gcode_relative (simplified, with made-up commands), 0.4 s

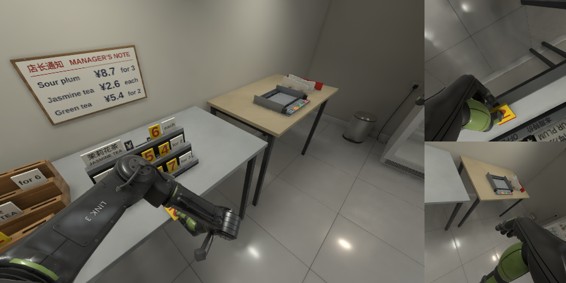R 412 -338 475, 0 0 -100, 100 0 0, 96, tips 15 -12 123, 21 106 124, 4 106 125, -13 107 122, -28 104 102. L 431 184 5, 43 90 -4, 4 3 100, 0, tips 15 -39 124, 16 -55 125, 6 -44 66, -10 -40 59, -21 -40 53. Base. Head 9 37. Camera 109 10 611, 79 12 -61, 15 -99 0

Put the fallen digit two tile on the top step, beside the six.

T1 G91 G1 X-0.1 Y0.1 Z0.0
T2 G91 G1 X1.9 Y2.6 Z21.1 A-11.8 B8.9 C-1.0 S0.0
T2 M100 (ring) 0.3 -0.9 -1.2
T2 M100 (little) -0.3 -1.1 -0.7
